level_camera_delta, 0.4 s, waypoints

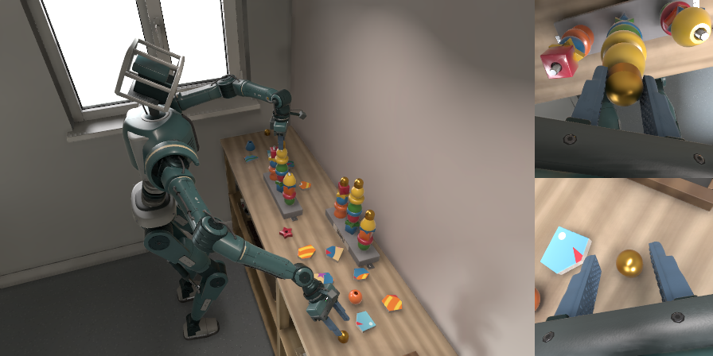R 200 1093 625, 59 72 -37, -53 0 -85, 49. L 36 878 1313, 0 100 0, -16 0 -99, 32. Base. Camera 1166, -2 63 78, 100 3 0

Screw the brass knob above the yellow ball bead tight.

R500500500 L501500500500605500494
